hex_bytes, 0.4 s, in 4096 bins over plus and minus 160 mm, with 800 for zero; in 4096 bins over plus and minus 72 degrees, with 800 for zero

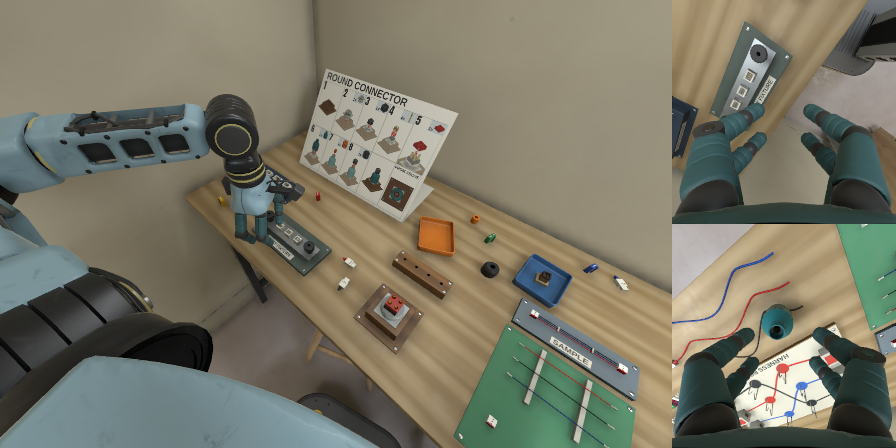R 548 430 -153, 0 100 1, -27 -1 96, 60, tips 19 -38 131, 19 38 131, -19 37 131, -19 -37 131. L -144 405 328, 0 100 0, -17 0 -98, 40, tips 18 28 131, 19 -28 131, -19 -28 131, -19 28 131. Base. Camera 1356, 0 77 64, 100 0 0

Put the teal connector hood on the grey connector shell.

7F97E78968038057FC76D800800800800800800800800800800800800800800800800800800A62800800800800800800800800800800800800800800800
